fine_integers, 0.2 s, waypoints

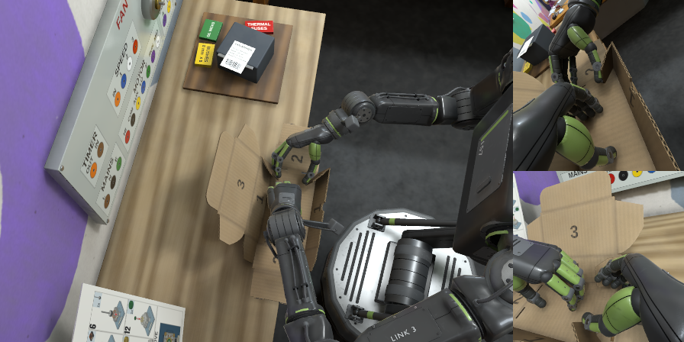R 434 1 836, -1 80 -61, 99 8 9, 52, tips 16 18 125, 21 83 126, 4 86 125, -12 88 121, -28 90 109. L 418 85 817, 0 0 -100, -25 97 0, 54, tips 15 -11 124, 21 -79 125, 4 -81 125, -12 -82 122, -27 -84 109. Base. Camera 378 484 1973, 12 -38 -92, -95 -31 1
43375,116,83567,-15781,-17819,-8726,5186,1571,1778,12465,2079,8345,12615,428,8583,12514,-1210,8837,12142,-2773,9027,10888,41837,8453,81717,4018,-31127,67,5439,1528,-1100,12434,2105,-7943,12527,393,-8134,12499,-1243,-8234,12183,-2735,-8439,10891,0,0,0

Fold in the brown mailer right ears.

43816,-2698,83750,-15783,-17816,-8717,5394,1521,1413,12467,2081,8343,12554,426,8429,12518,-1216,8876,12143,-2765,9094,10887,41546,8673,80673,3996,-31071,54,3643,1528,-1910,12431,2104,-7741,12527,400,-7893,12510,-1245,-8216,12182,-2745,-8441,10890,0,0,-4
